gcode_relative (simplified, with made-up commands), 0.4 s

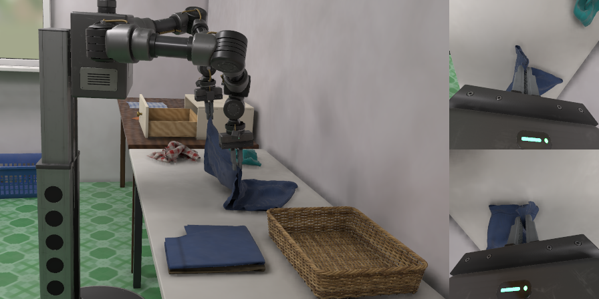R 514 -164 174, 12 1 -99, -99 -10 -12, 9. L 450 265 266, 12 1 -99, 98 14 12, 3. Base. Camera 246 -1867 666, 12 96 -24, 99 -11 6

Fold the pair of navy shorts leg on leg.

T1 G91 G1 X-19.2 Y-2.7 Z-18.9 A0.2 B0.7 C0.3 S5.8
T2 G91 G1 X-28.9 Y-2.8 Z-31.4 A-0.1 B0.7 C0.1 S3.8
